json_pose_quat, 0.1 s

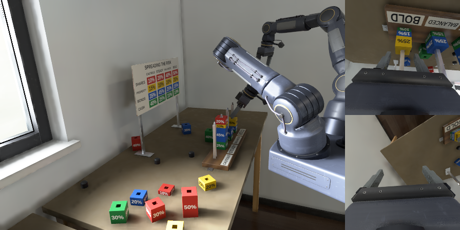R 578 -331 324, 17 2 -99, -11 99 0, 110. L 509 -12 120, 48 29 -83, -51 86 0, 63. Base. Camera -318 910 493, 80 -52 -29, -56 -83 -6
{"right": {"position": [0.578, -0.331, 0.324], "rotation": [0.086, -0.057, 0.995, 0.004], "gripper": 0.110}, "left": {"position": [0.509, -0.012, 0.120], "rotation": [0.283, -0.255, 0.921, 0.077], "gripper": 0.063}, "base": [0.000, 0.000, 0.000]}

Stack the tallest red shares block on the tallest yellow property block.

{"right": {"rotation": [0.087, -0.057, 0.995, 0.003]}, "left": {"position": [0.507, -0.009, 0.173], "rotation": [0.274, -0.261, 0.922, 0.077]}}
